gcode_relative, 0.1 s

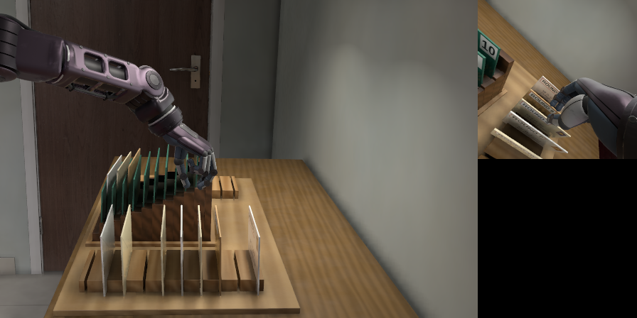R 595 -206 192, -1 0 -100, 100 0 -1, 13, tips 12 27 105, 20 52 105, 5 52 105, -8 34 55, -18 32 50. Base. Camera 574 -1237 521, 10 96 -26, 100 -9 4

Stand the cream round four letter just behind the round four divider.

G91 G1 X3.1 Y-5.9 Z-12.1
